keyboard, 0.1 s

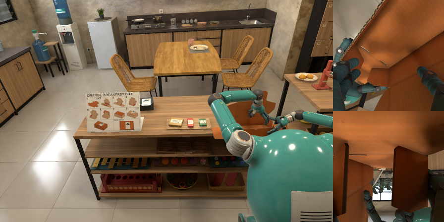R 651 965 1236, -93 37 -1, 4 6 -100, 126, tips 0 -95 131, 12 68 147, -12 69 148. L 596 909 1253, 25 95 18, -66 3 75, 105, tips 0 61 146, 12 -60 146, -12 -60 147. Base. Camera 1813, -3 54 84, 100 6 0

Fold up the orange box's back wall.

R> d1 w1 thumb 0 2 0 index 0 -1 0 L> a21 r2 s5 e2 z6
